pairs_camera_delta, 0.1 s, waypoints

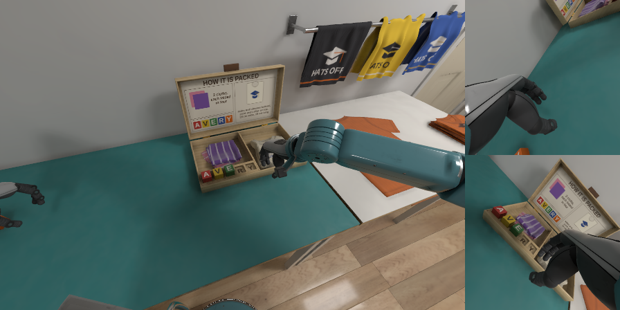R 116 41 541, 0 68 73, -40 -67 62, 37, tips 15 21 124, 21 73 125, 4 73 125. L -557 153 474, 0 68 73, -12 72 -68, 47, tips 15 -16 124, 22 -78 125, 4 -78 125. Base. Head 10 47. Camera 1328, 0 -69 -73

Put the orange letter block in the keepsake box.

R: position x=+18 y=+3 z=-1 rotation rx=-0.3 ry=-0.3 rz=-0.2 grip=-1 thumb thumb_x=+0 thumb_y=-1 thumb_z=+0 index index_x=+0 index_y=+1 index_z=+0 middle middle_x=+0 middle_y=+0 middle_z=+0 | L: position x=-29 y=+1 z=+1 rotation rx=+0.1 ry=+0.5 rz=+1.1 grip=-1 thumb thumb_x=+0 thumb_y=+0 thumb_z=+0 index index_x=+0 index_y=+0 index_z=+0 middle middle_x=+0 middle_y=+1 middle_z=+0 | base forward=+0 left=+0 turn_left=+0.0
